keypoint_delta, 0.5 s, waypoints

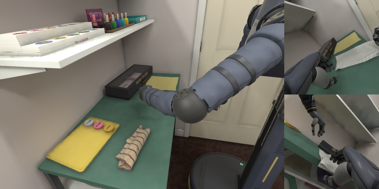R 237 552 833, -70 67 27, -63 -75 23, 50, tips 15 15 125, 21 79 126, 4 79 126, -12 79 121, -28 81 109. L 15 481 782, 0 91 42, 1 42 -91, 20, tips 15 -29 124, 21 -64 125, 4 -65 125, -13 -65 122, -28 -67 109. Base. Camera 1021, -3 50 87, 100 6 0

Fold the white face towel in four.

R478514528492499489487489482t500500500i500501500m500500500r500500500l500500500 L500500500t500500500i500500500m500499500r500500500l500500500 B500500500
